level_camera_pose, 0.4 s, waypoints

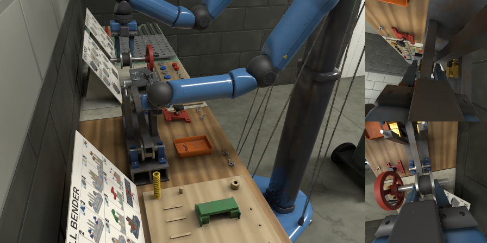R -219 423 1103, -4 100 -1, -97 -4 -25, 41. L -103 561 932, -19 64 75, -97 0 -24, 45. Base. Camera 758, 1 56 83, 100 -1 0
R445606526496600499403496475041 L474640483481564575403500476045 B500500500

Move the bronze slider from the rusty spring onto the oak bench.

R446605526497600499403497475001 L475640483481564575403500476005
